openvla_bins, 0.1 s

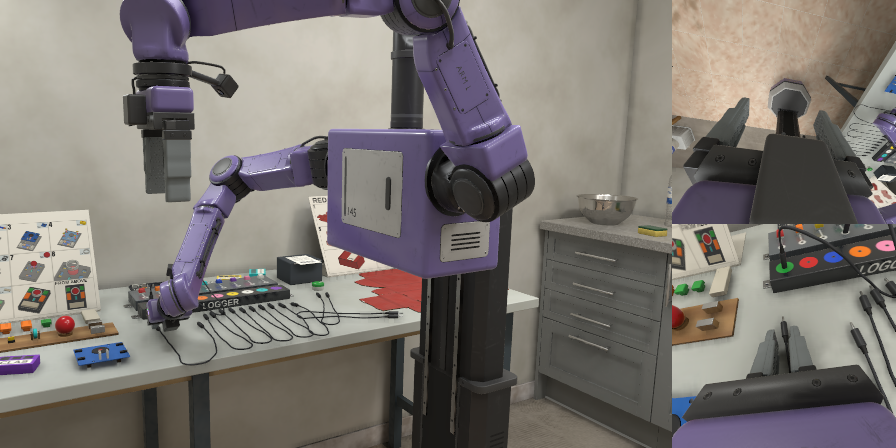R -434 240 1447, -44 41 80, 86 -7 51, 19. L -214 -46 743, -1 99 16, -50 -14 85, 94. Base. Camera 503, 1 -99 -16

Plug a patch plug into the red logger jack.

128 129 129 128 128 128 52 128 128 128 128 128 128 255 128 128 128
